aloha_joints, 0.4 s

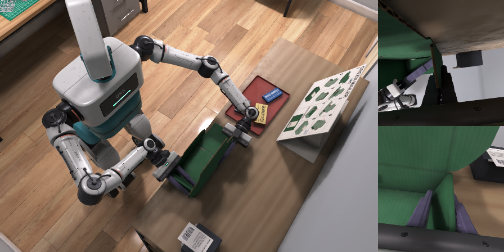R joints 93 23 -117 117 -163 83 -66, 560 -65 27, 88 2 -47, 2 -100 -1, 37. L joints 65 37 -71 54 -31 71 -94, 587 102 50, 3 -97 -26, 100 3 -1, 3. Torso joints 297. Base. Camera 795 -418 1348, -28 39 -88, 79 62 2
[1.141, 0.639, -1.244, 0.940, -0.537, 1.243, -1.637, 0.02, 1.616, 0.395, -2.042, 2.048, -2.840, 1.446, -1.149, 0.29, 0.297, 0.000, 0.000, 0.000]

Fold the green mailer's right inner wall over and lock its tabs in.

[1.145, 0.634, -1.245, 0.930, -0.538, 1.257, -1.640, 0.00, 1.617, 0.389, -2.042, 2.042, -2.833, 1.455, -1.153, 0.21, 0.296, 0.000, 0.000, 0.000]
